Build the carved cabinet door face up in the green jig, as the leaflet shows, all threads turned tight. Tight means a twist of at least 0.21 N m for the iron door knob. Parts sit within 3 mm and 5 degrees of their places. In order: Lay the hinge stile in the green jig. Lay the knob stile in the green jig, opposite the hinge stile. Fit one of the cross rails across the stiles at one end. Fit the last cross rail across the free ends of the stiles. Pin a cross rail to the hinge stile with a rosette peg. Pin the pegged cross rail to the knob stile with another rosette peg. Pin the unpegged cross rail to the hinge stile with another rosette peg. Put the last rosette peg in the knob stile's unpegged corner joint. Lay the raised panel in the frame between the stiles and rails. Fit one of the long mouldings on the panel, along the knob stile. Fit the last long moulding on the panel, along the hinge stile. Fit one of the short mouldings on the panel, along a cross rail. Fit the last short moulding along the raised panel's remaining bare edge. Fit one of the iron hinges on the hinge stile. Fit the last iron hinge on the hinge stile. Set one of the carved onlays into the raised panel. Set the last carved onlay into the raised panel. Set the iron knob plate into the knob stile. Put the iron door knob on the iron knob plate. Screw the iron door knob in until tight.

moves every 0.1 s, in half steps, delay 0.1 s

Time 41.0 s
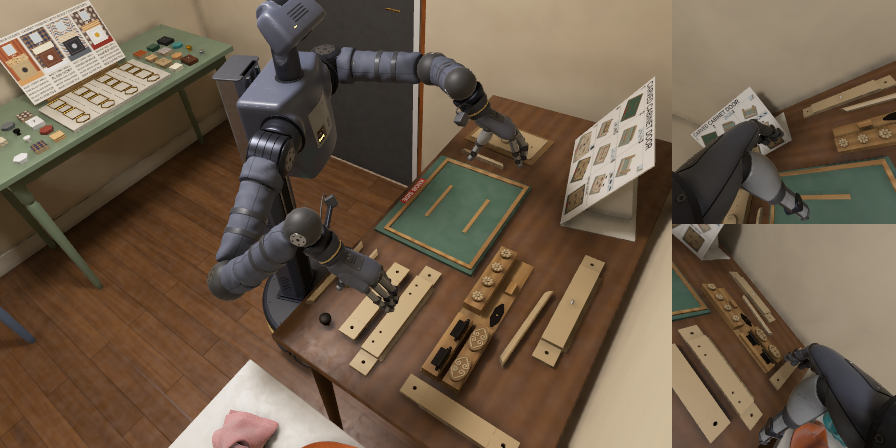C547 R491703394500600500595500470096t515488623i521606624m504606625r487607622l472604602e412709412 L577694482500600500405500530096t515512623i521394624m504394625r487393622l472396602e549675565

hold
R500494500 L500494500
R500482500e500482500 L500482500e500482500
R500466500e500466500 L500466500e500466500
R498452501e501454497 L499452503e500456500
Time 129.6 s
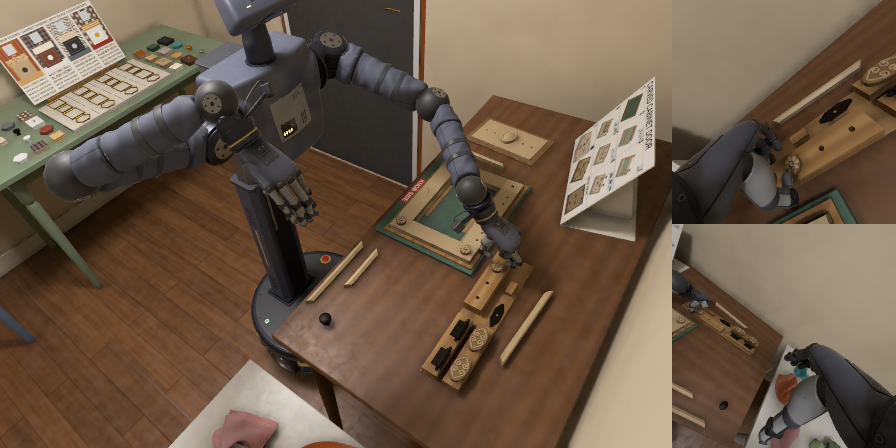C547 R458651412500600500579500438096t515488623i521606624m504606625r487607622l472604602e363626414 L577751442500600500421500562020t516478606i517428607m506456574r490460566l478461560e544688536

L500528500
L500514500
hold
hold
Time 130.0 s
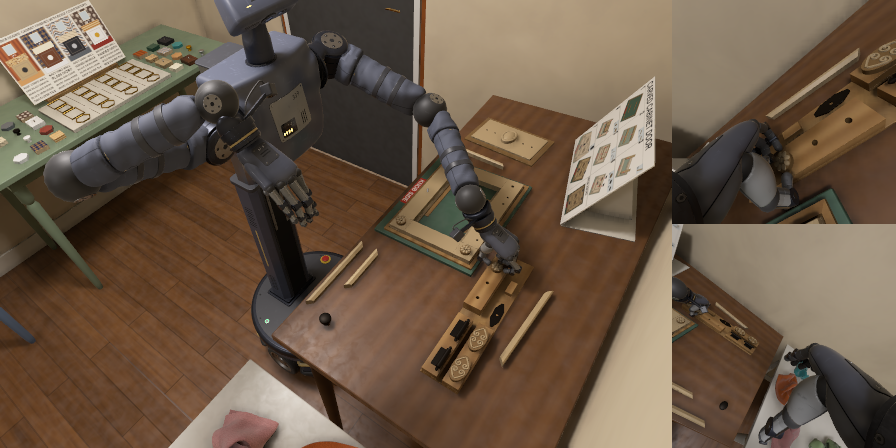C547 R458651412500600500579500438096t515488623i521606624m504606625r487607622l472604602e363626414 L577757442500600500421500562020t516478606i517428607m506456574r490460566l478461560e543690535

Lt500496500i500504500
Lt501495500
Li501504500
Li501504500
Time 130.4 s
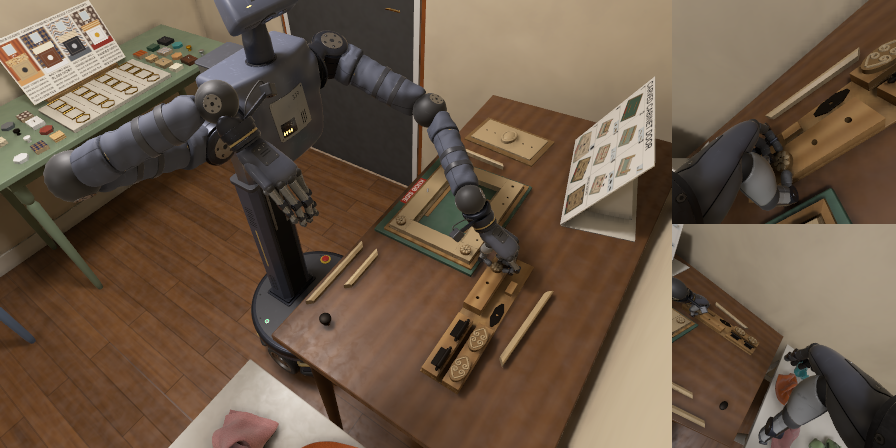C547 R458651412500600500579500438096t515488623i521606624m504606625r487607622l472604602e363626414 L577757442500600500421500562015t517474606i517431607m506456574r490460566l478461560e543690535

Lt500501500i500501500
Lt499499499i500504499m500500498r500500498l501500498
Lt500495498i501506498m500500497r500500497
Lm500500497l501500497
Lt501493498i501507498m500500497r500500497
Lm500500497r500500497l501500498
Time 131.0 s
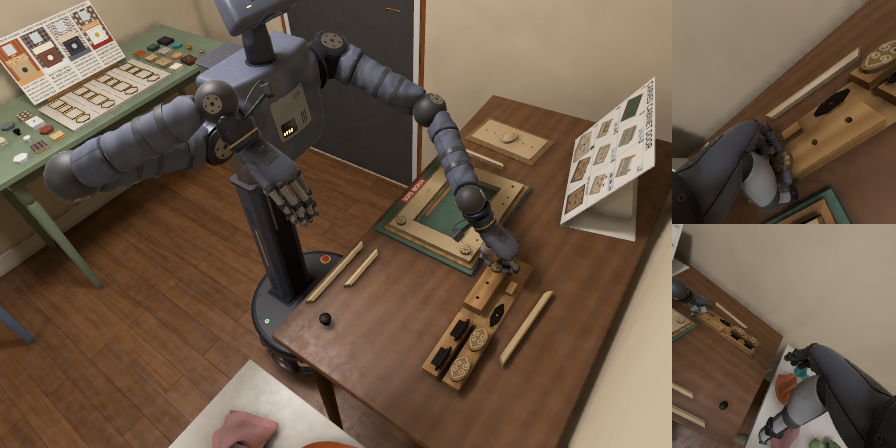C547 R458651412500600500579500438096t515488623i521606624m504606625r487607622l472604602e363626414 L577757442500600500421500562014t517474606i518433607m506456571r490460563l479461557e543690535

Lm500500497l500500498
Lm500500497r500500497l500500498
hold
L500498500m500500497r500499497l500499498
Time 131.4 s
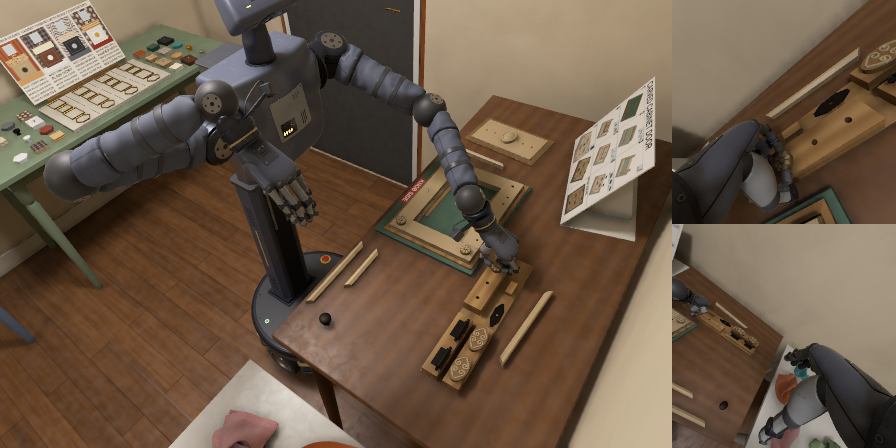C547 R458651412500600500579500438096t515488623i521606624m504606625r487607622l472604602e363626414 L577757442500600500421500562013t517473606i517433607m506456567r490460560l479461555e543690535

L500488500e506488500
L500476500m500500497r500499498l500499498
L500472500
L501474502
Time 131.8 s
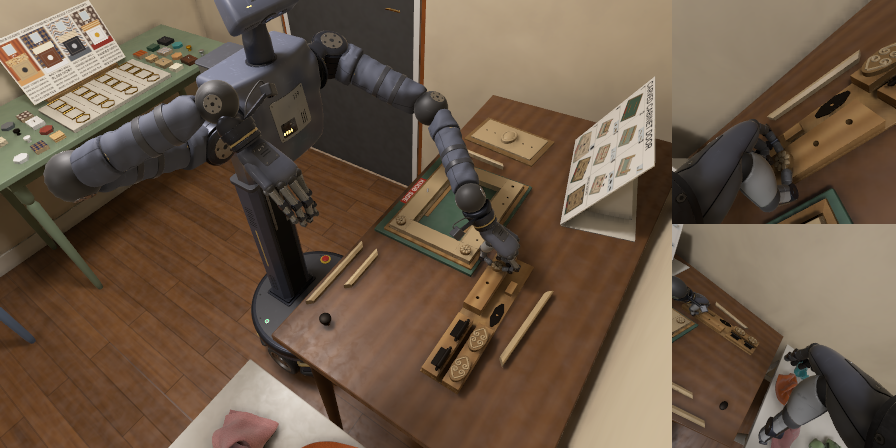C547 R458651412500600500579500438096t515488623i521606624m504606625r487607622l472604602e363626414 L577753442500600500421500561013t517473606i517433608m506456564r490459557l478459552e544687536

L504472509500498500500t500494498m500499499r499499499l500499499
L509470522500494500500
L520472550500486500500
L530480576500478500500
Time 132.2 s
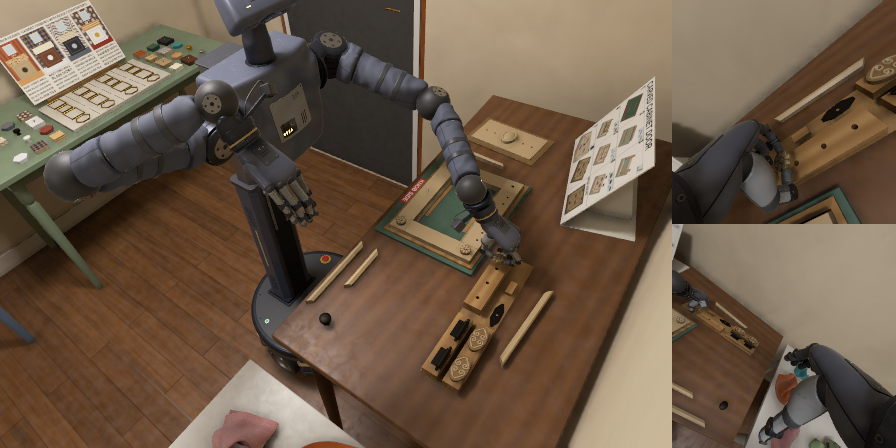C547 R458651412500600500579500438096t515488623i521606624m504606625r487607622l472604602e363626414 L578748446501600500419500559014t517473606i517433608m506455563r490458556l478458551e547685541

L538490597500472500500e523492575
L538496603501470502500e520490578
L541500604501470502500e515494576
L541502604500470500500e509496578
